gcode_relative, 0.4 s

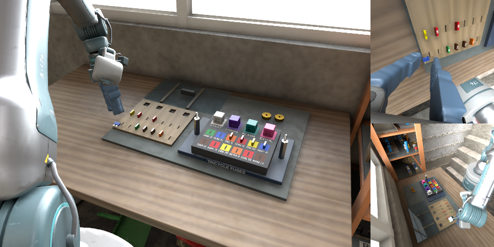R 526 271 68, -16 -28 -94, -46 -83 33, 26. Base. Camera -29 -254 559, 71 37 -60, 44 -90 -4

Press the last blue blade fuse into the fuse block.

G91 G1 X1.7 Y-0.6 Z-9.6 A-2.7 B1.1 C22.3 S25.5
